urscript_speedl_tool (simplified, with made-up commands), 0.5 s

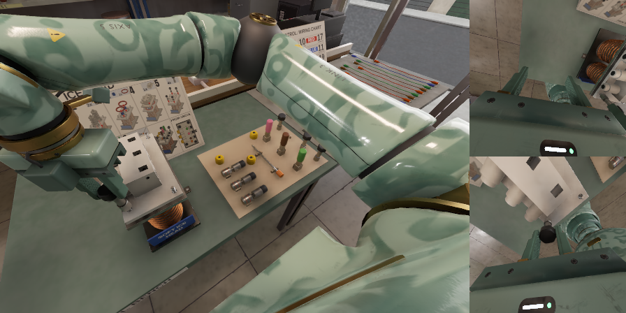R -215 271 153, -1 100 0, 100 1 4, 30. L -440 249 94, -1 100 2, 83 0 55, 75. Base. Camera 519, 0 76 65, 100 0 0

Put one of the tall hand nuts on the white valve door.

right: speedl(in_tool([0.000, 0.000, 0.013, 0.00, 0.00, 0.00]), a=5)
right: rq_move(255)
left: speedl(in_tool([0.000, 0.000, 0.000, 0.00, 0.00, 0.00]), a=5)
left: rq_move(82)
set_base([0.000, 0.000, 0.000])
